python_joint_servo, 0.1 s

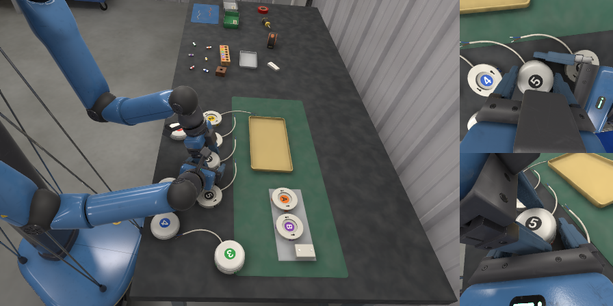R joints -18 13 86 54 -73 112, 524 107 18, 13 86 -50, 99 -15 0, 86. L joints -14 9 112 -2 -102 4, 529 111 36, 34 -5 -94, -15 -99 0, 74. Torso joints 650. Camera 616 -447 729, -3 65 -76, 99 14 8
right.servo_j([-0.307, 0.221, 1.506, 0.951, -1.267, 1.955])
right.gripper.move(0.086)
left.servo_j([-0.245, 0.162, 1.963, -0.033, -1.776, 0.078])
left.gripper.move(0.074)
torso.move(0.650)

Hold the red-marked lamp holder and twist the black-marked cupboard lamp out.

right.gripper.move(0.087)
left.servo_j([-0.245, 0.163, 1.963, -0.032, -1.778, 0.076])
left.gripper.move(0.064)
